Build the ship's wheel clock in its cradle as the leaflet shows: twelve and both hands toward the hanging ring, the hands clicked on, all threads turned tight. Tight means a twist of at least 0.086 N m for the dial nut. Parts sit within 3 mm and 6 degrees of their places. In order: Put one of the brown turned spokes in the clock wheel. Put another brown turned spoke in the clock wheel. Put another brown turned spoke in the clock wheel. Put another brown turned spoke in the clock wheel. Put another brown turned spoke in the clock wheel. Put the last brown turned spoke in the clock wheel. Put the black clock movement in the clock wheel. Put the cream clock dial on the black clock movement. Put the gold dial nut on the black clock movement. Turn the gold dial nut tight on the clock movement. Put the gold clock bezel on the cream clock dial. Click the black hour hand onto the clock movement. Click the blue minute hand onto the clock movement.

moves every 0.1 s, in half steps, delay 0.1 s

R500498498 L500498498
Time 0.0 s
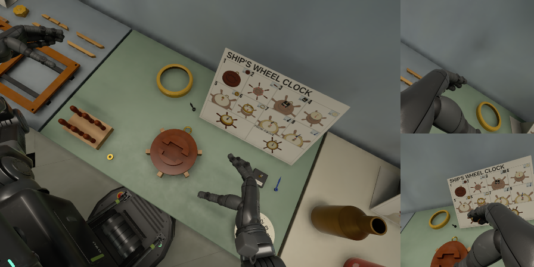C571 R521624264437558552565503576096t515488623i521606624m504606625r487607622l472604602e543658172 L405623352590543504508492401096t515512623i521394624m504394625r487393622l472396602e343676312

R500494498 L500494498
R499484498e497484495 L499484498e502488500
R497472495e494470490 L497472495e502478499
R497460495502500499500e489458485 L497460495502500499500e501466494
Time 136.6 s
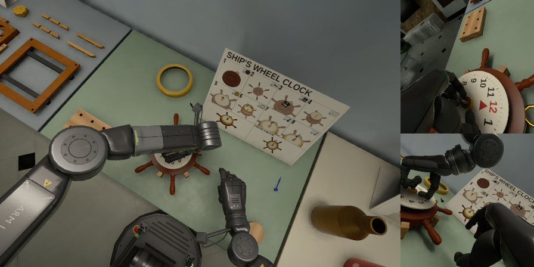C571 R530673266490587548502452587030t514516625i515577625m506543574r490540566l478539559e581616164 L489681293500600500596500529016t517475607i517431608m506456574r490460565l479461559e450603269

L498500501500390500500
L500498502500390498500
L498498501500388498500
L497498503500388500500
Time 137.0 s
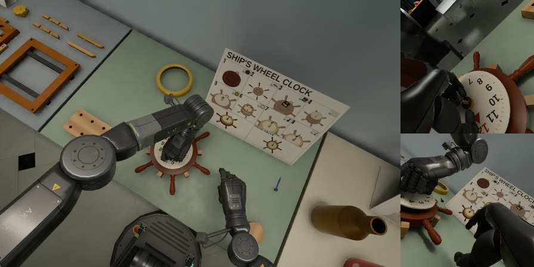C571 R530673266490587548502451587030t514516625i515577625m506543574r490540566l478539559e581616164 L490681293500600500544500590016t517475607i517431608m506456574r490460566l479461559e449607268

L495498503500390500500
L495498503500388498500
L496496501500390498500
L496496501500388498500
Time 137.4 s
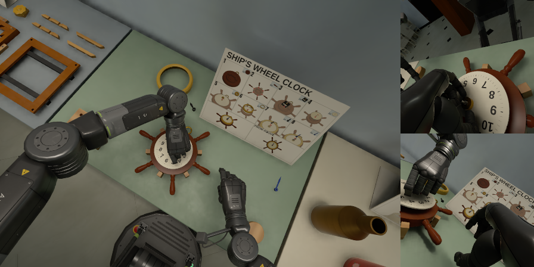C571 R530673267490587548502452587030t514516625i515577625m506543574r490540566l478539559e581616164 L489682294499600500455500589016t517475607i517431608m506456574r490460566l479461559e426610275

L498496501500390498500
L498496500500396498500
L499496498501436496500
L499496496501476496500
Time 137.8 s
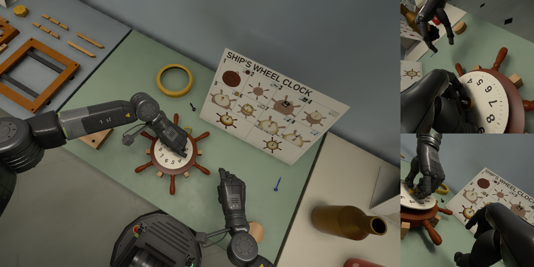C571 R529673266490587548502452587030t514516625i515577625m506543574r490540566l478539559e581616164 L489681294500600499413501549016t517475607i517431608m506456574r490460566l479461559e405610276

hold
hold
L498500500502502500500t500497500i500503500
L496500499502504500500t500495500i500505500
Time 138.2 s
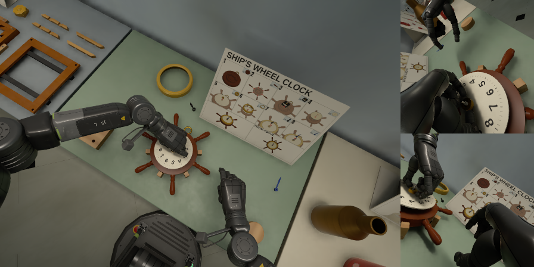C571 R530673267490587548502452587030t514516625i515577625m506543574r490540566l478539559e581616164 L489681294500600499412500548015t517474607i517432608m506456574r490460566l479461559e404610276

Li500505500
Li501505500
L500498500500502500500i500501500
L500498500500512500500t500501499i500502499
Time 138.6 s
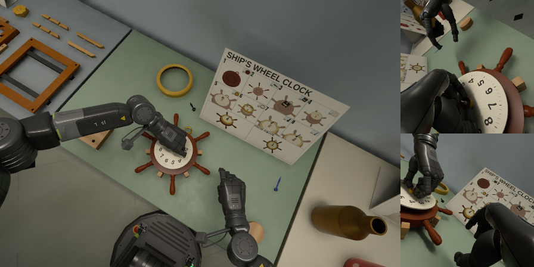C571 R530673266490587548502452587030t514516625i515577625m506543574r490540566l478539559e581616164 L489682294500600500413500550009t517470607i518436609m506456574r490460566l479461559e404610276

L500498498500548500500t500499498i501504497m500500498r500500498l500499498
L500498498500586500500t500496497i501507496m500500497r500500497l501500497
L502498499500606500500m500500497l501499497
L501498496502610500500t501495499i501507498m500500497r500500497l501499498
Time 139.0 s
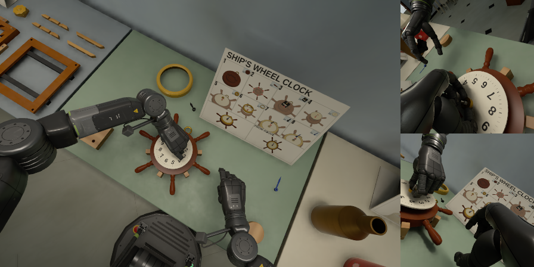C571 R530673267491587548502452587030t514516625i515577625m506543574r490540566l478539559e581616164 L489682294500600500451500587008t517469605i518437607m506456571r490460563l479461557e421611276

L499498496502614500500i501507498m500500497r500500497l501500498
L499498496502612500500t500495499i501507498m500500497l500500498
L499498496502612500500t500494498m500500497r500500497l500500498
L497498495501612502500i501507497m500500497l500500498
